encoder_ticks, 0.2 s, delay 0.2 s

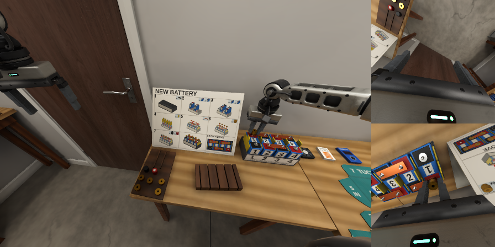R joints 89 64 -104 86 -89 76 -133, 462 -398 122, 0 0 -100, 43 90 0, 23. L joints 106 53 -91 82 -82 103 -149, 490 320 322, 0 0 -100, 0 100 0, 110. Torso joints 455. Base. Camera 122 -14 535, 73 -13 -67, -17 -98 0
3061,2781,870,3027,1033,2909,538,23,3256,2646,1012,2986,1119,3218,351,110,455,0,0,2048

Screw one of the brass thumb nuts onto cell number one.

3074,2778,850,3026,1038,2903,1173,13,3256,2645,1012,2985,1119,3219,351,110,455,0,0,2048
